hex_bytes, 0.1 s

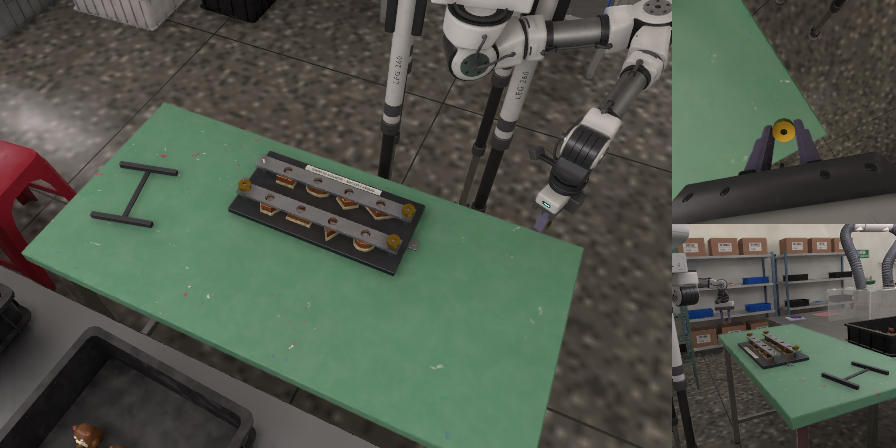R 447 925 670, 0 100 0, 72 0 69, 28. Base. Camera 1023, 0 81 58, 100 0 0

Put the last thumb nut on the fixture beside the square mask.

90F7907BA7F780473EFE5800800800
